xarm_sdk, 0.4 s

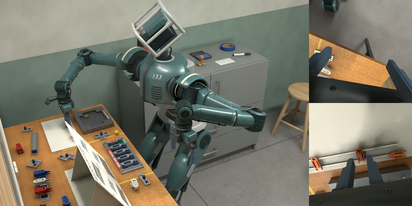R 427 -335 849, 0 0 -100, -21 -98 0, 24. L 255 390 977, 0 0 -100, 0 100 0, 110. Base. Camera 1107 1306 1942, -53 -68 -50, -78 62 -2
right.set_servo_cartesian([426.6, -334.8, 849.4, 180.0, -0.1, -12.3])
right.set_gripper_position(185)
left.set_servo_cartesian([255.2, 389.5, 977.2, -180.0, 0.0, -180.0])
left.set_gripper_position(850)
base.move(0.0, 0.0, 0.0)

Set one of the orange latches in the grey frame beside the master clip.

right.set_servo_cartesian([426.2, -334.5, 830.4, 180.0, -0.3, -12.3])
left.set_servo_cartesian([255.1, 389.5, 977.2, -180.0, 0.0, -180.0])
